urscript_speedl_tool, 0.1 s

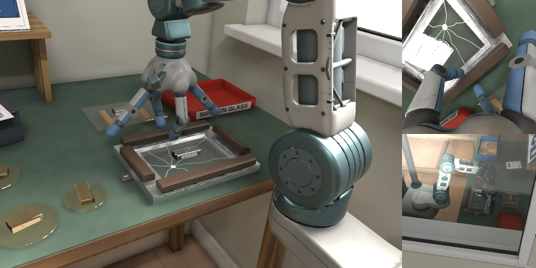R -43 363 697, 0 100 0, -54 0 84, 36, tips 0 -27 158, 124 0 139, 0 28 157, -124 0 138. Camera 1203, 4 47 88, 100 -8 0

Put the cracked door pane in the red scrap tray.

speedl(in_tool([0.000, 0.002, -0.077, -0.24, 0.02, 0.00]), a=5)
rq_move(197)
set_thumb([0.000, 0.000, 0.000])
set_index([0.000, 0.000, 0.000])
set_middle([0.000, 0.000, 0.000])
set_ring([0.000, 0.000, 0.000])
